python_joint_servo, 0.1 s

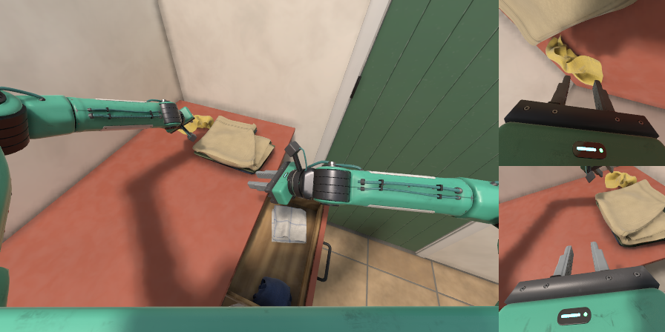R joints 66 49 -85 134 32 -40 44, 483 -21 993, 46 73 -50, 84 -54 0, 33. L joints 96 33 -124 76 49 -37 -70, 840 273 926, 73 4 -68, -39 84 -36, 42. Torso joints 654. Base. Head 0 48. Camera 134 0 1443, 67 0 -75, 0 -100 0
right.servo_j([1.146, 0.855, -1.489, 2.332, 0.563, -0.696, 0.760])
right.gripper.move(0.033)
left.servo_j([1.680, 0.573, -2.163, 1.331, 0.854, -0.643, -1.221])
left.gripper.move(0.042)
torso.move(0.654)
base.move(0.000, 0.000, 0.000)
head.move(-0.001, 0.839)

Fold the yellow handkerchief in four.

right.servo_j([1.141, 0.855, -1.490, 2.330, 0.557, -0.693, 0.760])
left.servo_j([1.660, 0.543, -2.155, 1.278, 0.878, -0.631, -1.388])
left.gripper.move(0.040)
torso.move(0.657)
head.move(-0.003, 0.839)
